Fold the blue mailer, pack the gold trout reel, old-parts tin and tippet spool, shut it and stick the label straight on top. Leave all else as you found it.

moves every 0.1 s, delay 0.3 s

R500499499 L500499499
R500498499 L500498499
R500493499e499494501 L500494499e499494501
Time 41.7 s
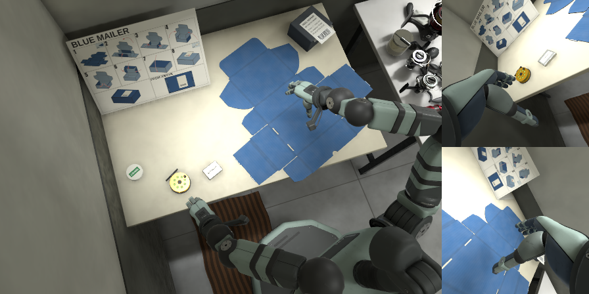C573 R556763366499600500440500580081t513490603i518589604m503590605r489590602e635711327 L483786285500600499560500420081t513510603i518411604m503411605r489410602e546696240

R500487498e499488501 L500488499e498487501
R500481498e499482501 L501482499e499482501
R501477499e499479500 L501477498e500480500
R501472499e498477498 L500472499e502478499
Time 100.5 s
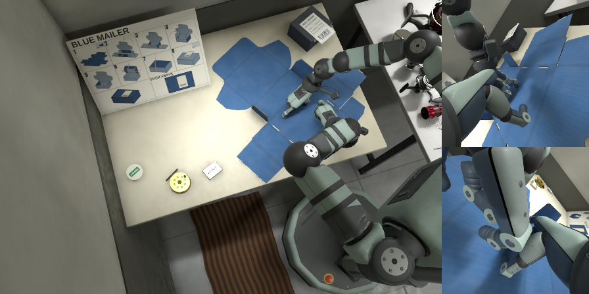C573 R564816382507599490412502452049t509503596i512593597m505536562r492534556e633723389 L585805367496599516526517405031t513490591i513429591m505463562r492467556e544721309

Ri502474501 L498499484504505500500
Rt499504500i502476500 L499499484504506500500
Ri502477500 L498498487504505500500
Rt500504500i501480500 L497498494
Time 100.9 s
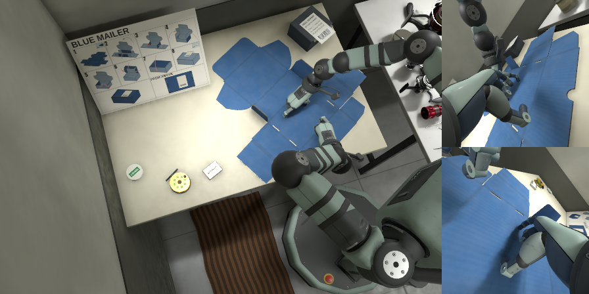C573 R564816381507599490412501452045t509502597i512583598m505536562r492534556e634723389 L583803353497596527513527405031t513490591i513431591m505463562r492467556e537713303

Rt501504501
Ri500492502
Rt502503501i500496502 L500501501500500500500
Ri500500503
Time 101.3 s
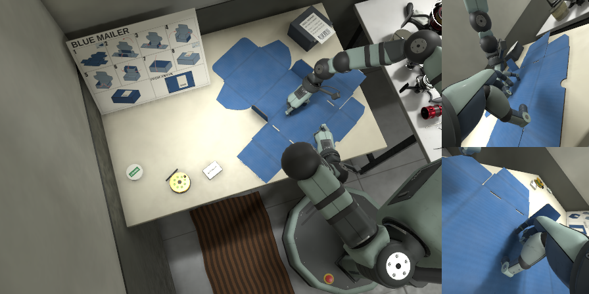C573 R564816382507599490412501452035t509504597i514567598m505536562r492534556e634723389 L582803348498595532507532405031t513490591i513431591m505463562r492467556e542707306

R510521499i499503503 L501500501
Ri499505504
Ri499508504
Ri499510504
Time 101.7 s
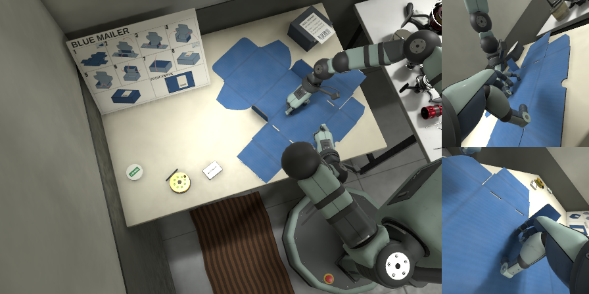C573 R564816381507599490412501452036t509502596i514564597m505536562r492534556e633723389 L581803348498595532507532405031t513490591i513431591m505463562r492467556e542707306

Ri498512504
Ri498515504 L499501502
Ri498516503
Ri498518503
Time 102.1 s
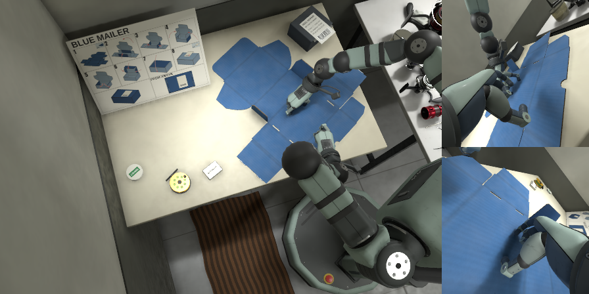C573 R564816382506599490412500452035t509503596i514565598m505536562r492534556e634723389 L582803348498595532506532405031t513490591i513431591m505463562r492467556e542707306

Rt501502501i498520502
Rt501501501i498521501
Rt501500501i498522501
R507519493i498523500
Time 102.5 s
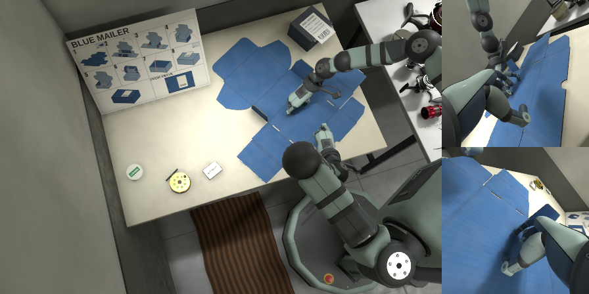C573 R565816382506599489412500452034t509505597i513567598m505536562r492534556e634723390 L582803348498595532506532405031t513490591i513431591m505463562r492467556e542707306

R509516488i498523500
R510514484t502498501i499523499
R510513481t502497501i500523499
R510513480i501518499
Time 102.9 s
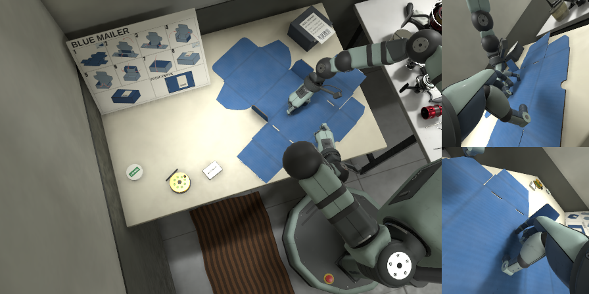C573 R565816382505599489412499452033t508507597i513569599m505536562r492534556e635723390 L582803348498595532506532405031t513490591i513431591m505463562r492467556e542707306

R510512481i503508500
R511511481t508499502i503499501
R511511482t510499502i503493502
R511511482t511499502i502489503
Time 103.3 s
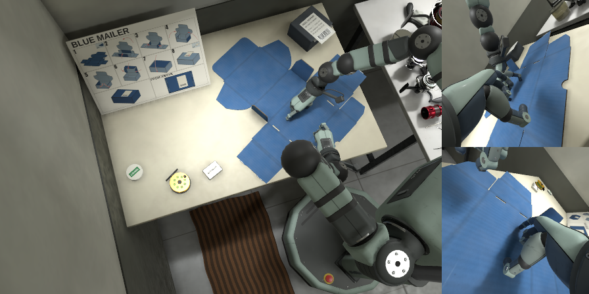C573 R567816378506599490412501452047t503504596i510592598m505536562r492534556e636721391 L582803349498595532507532405031t513490591i513431591m505463562r492467556e542707306

R512512483t511499502i503486503
R511512487t510499501i503484503
Ri503483502
Ri504483502
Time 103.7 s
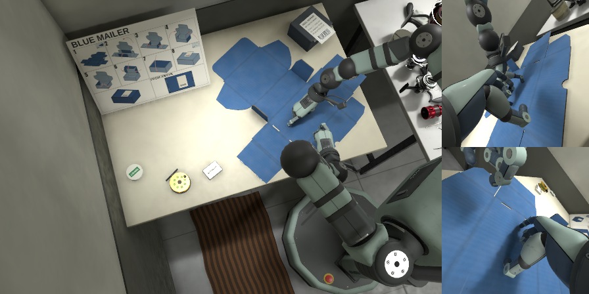C573 R569816372507599491412502452047t505504597i511592597m505536562r492534556e637719391 L582803349498595532507532405031t513490591i513431591m505463562r492467556e542707306

Rt505499501i503482502
R500499500500500500500t504500500i502485501
R501488500500500497500t502504495i500488496
R500474499t500508493i499492492
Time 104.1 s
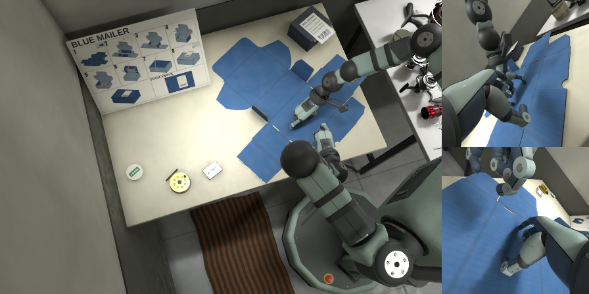C573 R569816370507599490412501452044t510504597i512585598m505536562r492534556e637719391 L582803349498595532507532405031t513490591i513431591m505463562r492467556e542707306

R490466498501498499500t500510495i500494494
R476466501502495501500t500506497i500492497
R464471503503492503500t500504499i500497499
R456477505504491503500t501504500i501496500
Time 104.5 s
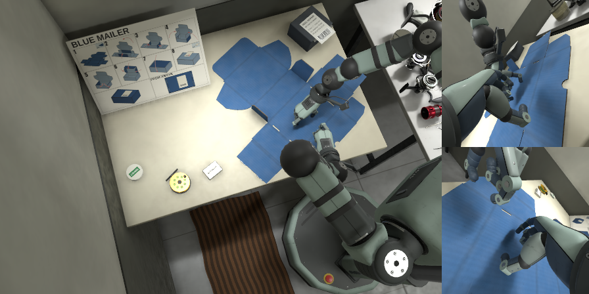C573 R570811370509599489412503452033t513508593i513569594m505536562r492534556e638715391 L582803349498595532507532405031t513490591i513431591m505463562r492467556e542707306

R452480505504491504500t501503500
R453481504504490504500i500497500
R458490504503492503500t500502500
R464502503502495502500t500504499i501493498m500500499r500500499
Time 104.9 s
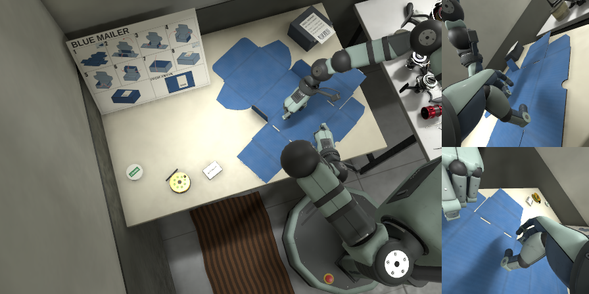C573 R556798372506600494418502443022t513515591i514563591m505536562r492534556e629709386 L582803349498595532507532405031t513490591i513431591m505463562r492467556e542707306

R476513502t500499500i500499500m500501500r499500500
R487519501501499501500t500499500i500502501m500500501r500499500
R496524500t500499500m500500501r500500501
R500525499
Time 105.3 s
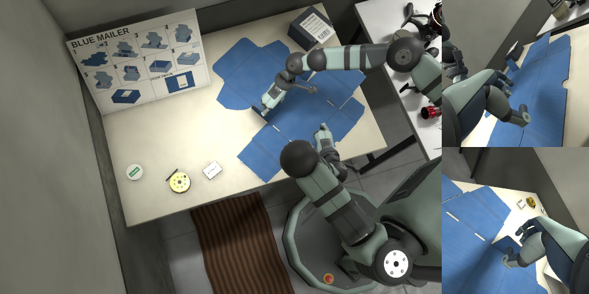C573 R537794374503600499425501434017t514518591i514559591m505536562r492534555e615715376 L582803349498595532507532405031t513490591i513431591m505463562r492467556e542707306

R502517499
R502506499500500500500
Rr500500499
hold
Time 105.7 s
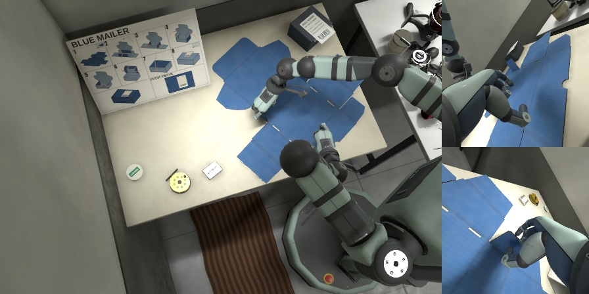C573 R533804375503600499425501434018t514518590i514561592m505537563r492534556e610725371 L582803349498595532507532405031t513490591i513431591m505463562r492467556e542707306

Rt500501500i500498499
Rt500504500i500495499
Rt500505500i500495500
Rt501504500i501495500
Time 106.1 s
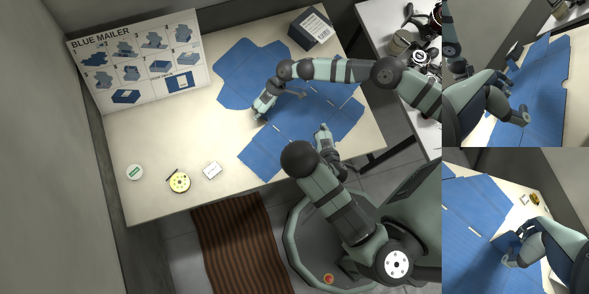C573 R533804374502600499426501433018t514518590i514561592m505537560r492534555e610726371 L582803348498595532507532405031t513490591i513431591m505463562r492467556e542707306

Ri501495500m500500502
Rt501502500i501495500
Rt500502500i500495500
Rt500503500i500495500
